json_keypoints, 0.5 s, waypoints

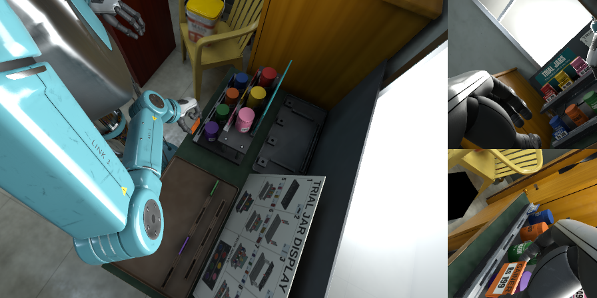R 241 -189 965, 15 -31 -94, 90 43 0, 33, tips 17 13 125, 15 78 125, 6 44 66. L 246 141 1079, 42 -51 -75, -48 57 -67, 22, tips 15 -28 125, 21 -65 125, 4 -65 126. Base. Camera 85 -481 1578, 27 24 -93, 79 -61 7
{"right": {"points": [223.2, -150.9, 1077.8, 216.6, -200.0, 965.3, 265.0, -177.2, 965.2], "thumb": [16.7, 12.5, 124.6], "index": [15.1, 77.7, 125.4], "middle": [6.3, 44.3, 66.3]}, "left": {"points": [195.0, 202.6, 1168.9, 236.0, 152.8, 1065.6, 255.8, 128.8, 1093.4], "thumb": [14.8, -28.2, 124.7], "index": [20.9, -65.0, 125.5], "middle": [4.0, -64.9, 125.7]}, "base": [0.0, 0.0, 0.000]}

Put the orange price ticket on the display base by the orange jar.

{"right": {"points": [327.5, -96.3, 1062.1, 329.1, -141.6, 949.3, 363.4, -125.0, 949.6], "thumb": [15.6, 18.5, 123.6], "index": [15.7, 72.5, 124.4], "middle": [6.3, 44.3, 66.2]}, "left": {"points": [195.0, 202.8, 1168.9, 235.9, 152.9, 1065.6, 255.8, 129.0, 1093.4], "thumb": [14.9, -28.6, 124.7], "index": [20.8, -64.2, 125.5]}}
